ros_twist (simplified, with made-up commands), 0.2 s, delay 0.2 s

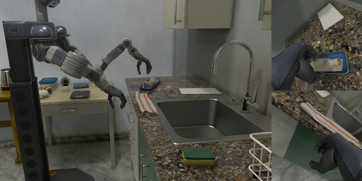R 431 -141 893, 5 9 -99, 100 0 5, 33, tips 15 23 124, 21 71 125, 4 71 125, -13 71 122, -28 73 109. L 637 157 1024, 0 0 -100, -100 1 0, 42, tips 15 -18 125, 21 -75 125, 4 -75 126, -12 -75 121, -28 -78 109. Base. Camera 389 -1378 1334, 12 95 -27, 99 -13 -1

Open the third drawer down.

right_twist: {linear: {x: 0.000, y: -0.002, z: -0.100}, angular: {x: 0.00, y: 0.00, z: 0.00}}
right_gripper: {position: 0.033}
right_thumb: {thumb_x: 0.000, thumb_y: 0.000, thumb_z: 0.000}
right_index: {index_x: 0.000, index_y: 0.000, index_z: 0.000}
right_middle: {middle_x: 0.000, middle_y: 0.000, middle_z: 0.000}
right_ring: {ring_x: 0.000, ring_y: 0.000, ring_z: 0.000}
right_little: {little_x: 0.000, little_y: 0.000, little_z: 0.000}
left_twist: {linear: {x: 0.000, y: 0.000, z: 0.000}, angular: {x: 0.00, y: 0.00, z: 0.00}}
left_gripper: {position: 0.042}
left_thumb: {thumb_x: 0.000, thumb_y: 0.000, thumb_z: 0.000}
left_index: {index_x: 0.000, index_y: 0.000, index_z: 0.000}
left_middle: {middle_x: 0.000, middle_y: 0.000, middle_z: 0.000}
left_ring: {ring_x: 0.000, ring_y: 0.000, ring_z: 0.000}
left_little: {little_x: 0.000, little_y: 0.000, little_z: 0.000}
cmd_vel: {linear: {x: 0.000, y: 0.000}, angular: {z: 0.00}}
